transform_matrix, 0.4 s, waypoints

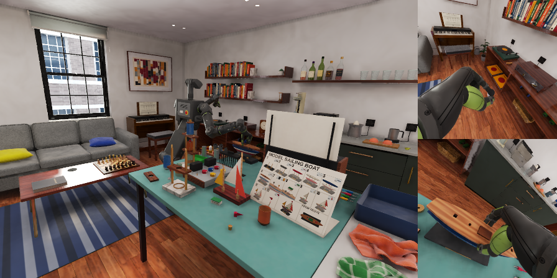R 63 -730 933, 2 -2 -100, 100 -9 2, 52, tips 15 10 124, 24 77 125, 6 77 125, -10 43 56, -22 42 50. L 690 131 1167, 70 -11 -71, -18 -98 -2, 4, tips 15 -33 124, 16 -58 125, 6 -45 63, -10 -43 56, -22 -42 51. Base. Camera -1448 -1689 1404, 71 66 -24, 69 -73 3
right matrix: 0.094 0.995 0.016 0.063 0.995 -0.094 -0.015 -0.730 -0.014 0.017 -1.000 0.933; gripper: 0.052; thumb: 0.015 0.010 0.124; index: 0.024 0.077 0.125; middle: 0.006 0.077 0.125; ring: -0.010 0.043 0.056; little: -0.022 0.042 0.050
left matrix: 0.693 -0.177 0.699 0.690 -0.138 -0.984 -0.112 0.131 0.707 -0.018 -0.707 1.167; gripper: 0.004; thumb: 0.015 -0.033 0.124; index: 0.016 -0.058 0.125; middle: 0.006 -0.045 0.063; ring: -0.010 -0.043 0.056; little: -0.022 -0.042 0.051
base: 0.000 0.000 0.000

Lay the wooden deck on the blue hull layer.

right matrix: 0.094 0.995 0.016 0.063 0.996 -0.094 -0.008 -0.731 -0.006 0.017 -1.000 0.913; gripper: 0.038; thumb: 0.018 0.032 0.121; index: 0.023 0.066 0.123; middle: 0.005 0.066 0.122
left matrix: 0.696 -0.178 0.696 0.690 -0.133 -0.984 -0.120 0.131 0.706 -0.009 -0.708 1.167; gripper: 0.000; thumb: 0.017 -0.047 0.120; index: 0.018 -0.045 0.121; little: -0.021 -0.042 0.051
